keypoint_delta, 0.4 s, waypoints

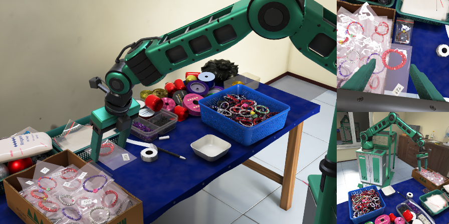R -180 767 1136, -23 94 24, 72 0 69, 84. Camera 1509, -1 49 87, 100 1 0

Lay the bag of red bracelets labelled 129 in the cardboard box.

R394505415503501503496501497
